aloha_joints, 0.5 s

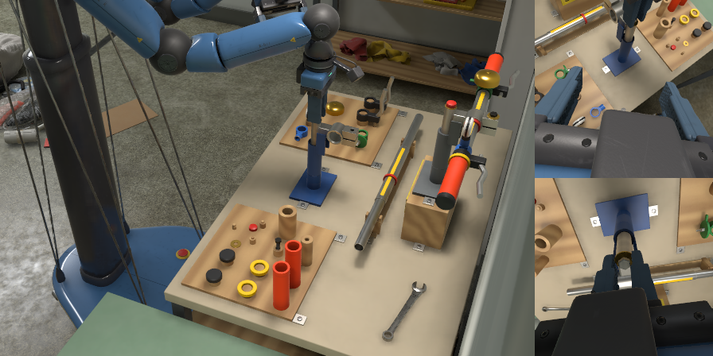R joints -22 35 74 0 -109 -158, 589 -6 210, 0 0 -100, -1 100 0, 20. L joints 7 -6 136 35 -94 -36, 464 131 304, 53 -52 -67, -69 -72 1, 94. Torso joints 834. Base. Camera 1016 -1218 1088, -32 70 -64, 91 40 -1
[0.116, -0.099, 2.376, 0.616, -1.646, -0.625, 1.00, -0.392, 0.615, 1.286, -0.003, -1.905, -2.765, 0.21, 0.834, 0.000, 0.000, 0.000]

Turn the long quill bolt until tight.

[0.115, -0.099, 2.376, 0.615, -1.646, -0.625, 1.00, -0.391, 0.616, 1.282, -0.001, -1.903, -2.549, 0.00, 0.834, 0.000, 0.000, 0.000]
